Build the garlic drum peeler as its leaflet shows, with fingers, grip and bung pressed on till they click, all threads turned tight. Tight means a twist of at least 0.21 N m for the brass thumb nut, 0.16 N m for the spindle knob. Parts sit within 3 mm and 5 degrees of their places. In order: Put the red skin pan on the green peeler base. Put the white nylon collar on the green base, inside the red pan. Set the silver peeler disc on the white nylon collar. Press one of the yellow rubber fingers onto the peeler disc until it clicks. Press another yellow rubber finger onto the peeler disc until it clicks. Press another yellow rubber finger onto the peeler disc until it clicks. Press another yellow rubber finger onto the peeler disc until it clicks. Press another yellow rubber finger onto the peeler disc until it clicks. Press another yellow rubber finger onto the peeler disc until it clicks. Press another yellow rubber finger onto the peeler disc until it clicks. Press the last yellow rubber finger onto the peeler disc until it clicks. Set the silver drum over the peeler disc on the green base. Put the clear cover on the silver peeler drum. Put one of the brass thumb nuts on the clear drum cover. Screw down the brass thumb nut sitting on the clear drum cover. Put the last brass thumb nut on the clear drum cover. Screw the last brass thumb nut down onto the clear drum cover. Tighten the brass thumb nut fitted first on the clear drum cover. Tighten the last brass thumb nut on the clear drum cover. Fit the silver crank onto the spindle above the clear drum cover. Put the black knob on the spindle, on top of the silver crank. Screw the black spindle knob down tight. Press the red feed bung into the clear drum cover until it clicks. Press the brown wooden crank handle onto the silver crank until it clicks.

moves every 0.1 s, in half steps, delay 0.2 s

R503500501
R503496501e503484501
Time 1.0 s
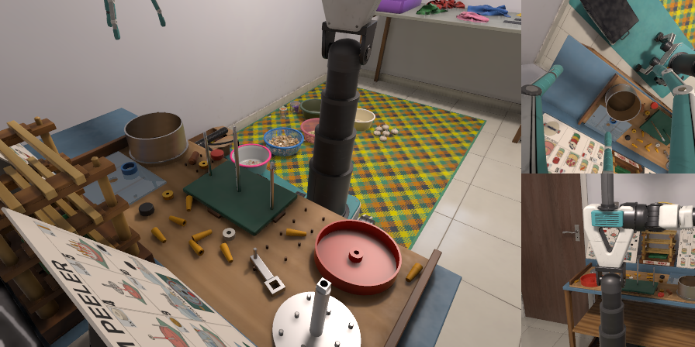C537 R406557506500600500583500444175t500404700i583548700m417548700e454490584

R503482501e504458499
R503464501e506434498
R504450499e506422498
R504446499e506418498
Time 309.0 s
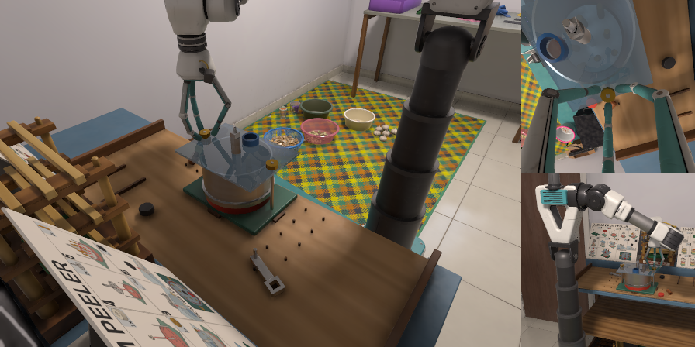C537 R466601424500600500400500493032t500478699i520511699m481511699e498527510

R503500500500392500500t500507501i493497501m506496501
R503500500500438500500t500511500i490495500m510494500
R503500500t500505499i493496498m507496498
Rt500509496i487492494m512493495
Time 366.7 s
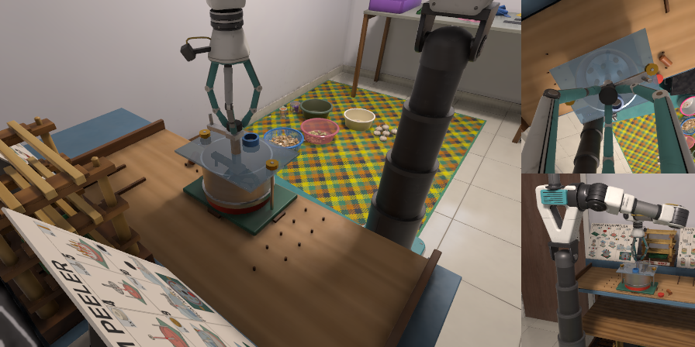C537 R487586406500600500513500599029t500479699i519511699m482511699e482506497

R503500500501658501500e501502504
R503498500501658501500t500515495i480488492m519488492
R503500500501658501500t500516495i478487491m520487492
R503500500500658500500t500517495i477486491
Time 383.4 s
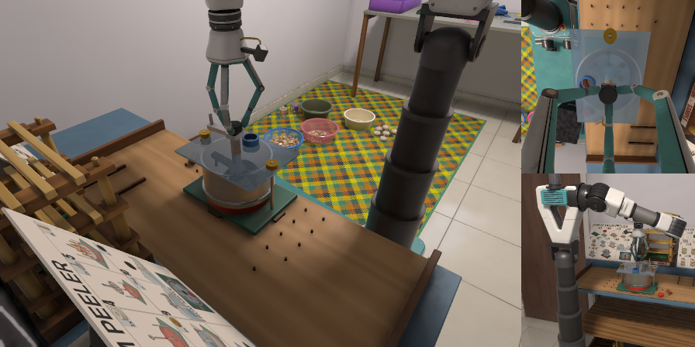C537 R486587407501600500407501462029t500479698i518512698m484511698e486517498

hold
R503500500500494500500t500517495i476487491m519483492
R504500499500488500500t500504499i494497499m505496499
R504500499500488500500t500499500i501500500m499500500
Rt500499500i501501500m499501500
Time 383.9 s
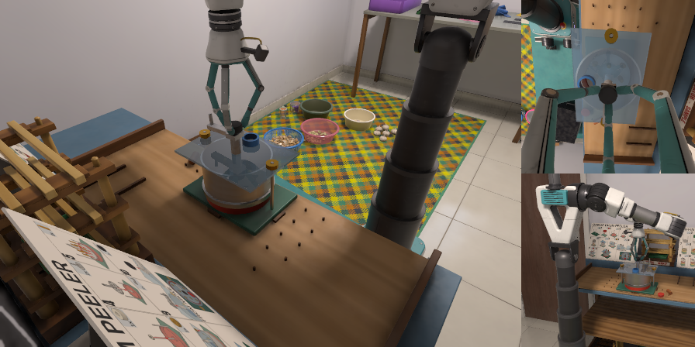C537 R486587406501600500408500460029t500478698i517512698m483511698e486517498

Rt500499500i501500500m499501500
Rt500498500i502501500m499501500
Rt500497500i503501500
Rt500498500m499501500
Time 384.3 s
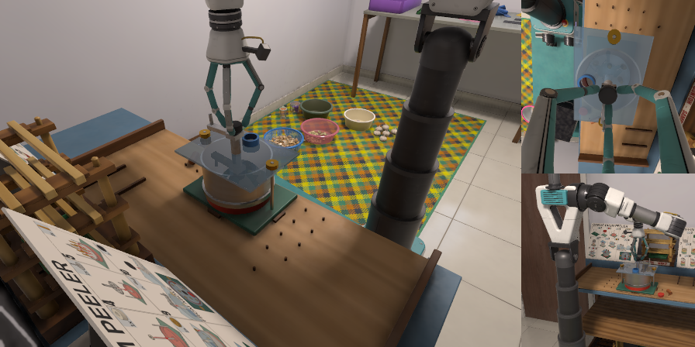C537 R487587406501600500410501455036t500475698i520514699m480513699e486517498

Rt500501500i501500500
Rt500501500i502501500m497501500
Rt500499501i503500500m496501500
Rt500497501
R503502503
hold
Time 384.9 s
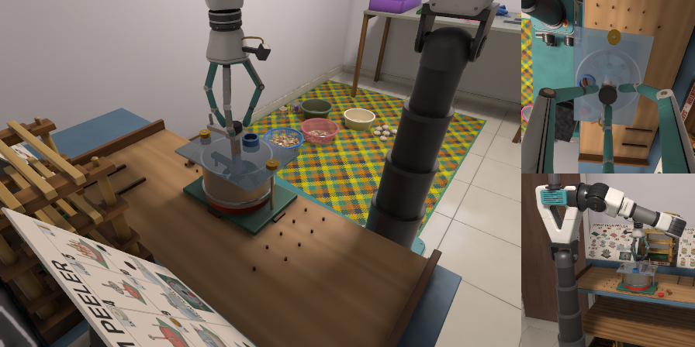C537 R487587406501600500410501455042t500473699i524515699m476514699e486517498

Rt500499501m499500501
R503502500
Rt500499500i501500500
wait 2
R503496500
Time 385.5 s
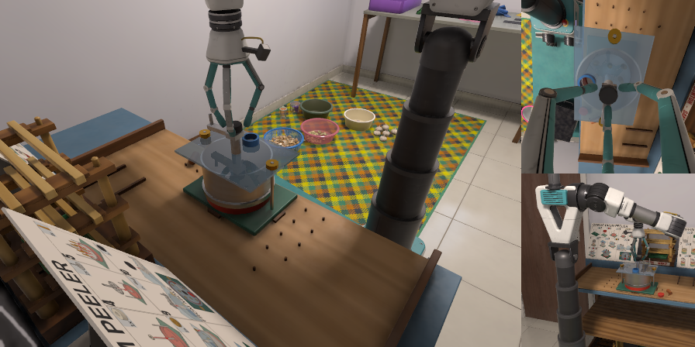C537 R487587407501600500410501455046t500471699i525515699m475514700e486516498

R501490501
R501478504
R498470513t500497500i503502500m497502499
R488468535
R477474561499500499500m498501500
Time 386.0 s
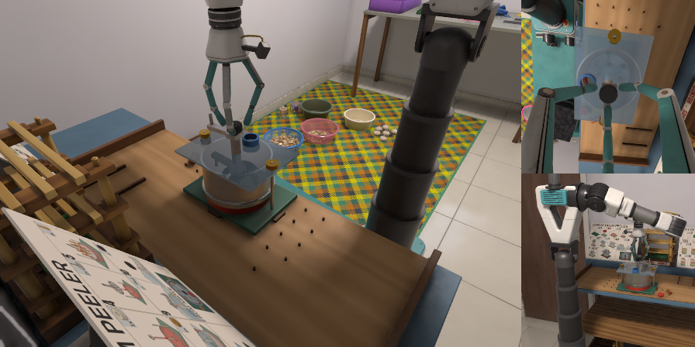C537 R486586407501600500410501456046t500470699i525515699m475514700e486516498

R461484597
R451492625497500497500
R444496642497500497500
R443500646496500496500
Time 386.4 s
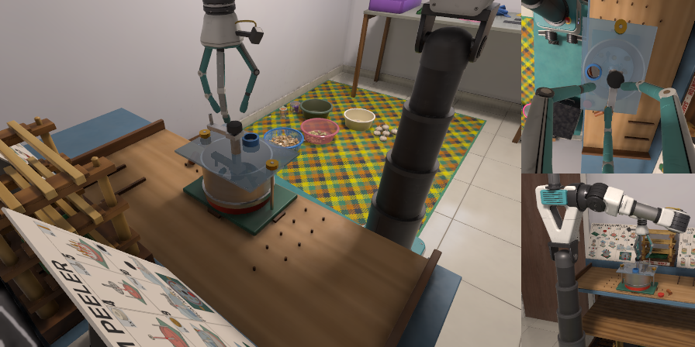C537 R483581415501600499410501456052t500467699i528516699m472516699e487507507

R445512636496500496500
R450528621
R463562590497502497500
R476596560
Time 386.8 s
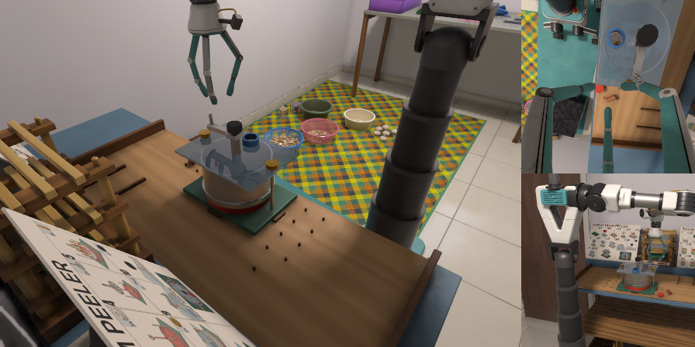C537 R473581438504600497411502455052t500467699i528516699m472516700e493482525

R490628531
R496646514
R501650504
R504640502499500501500
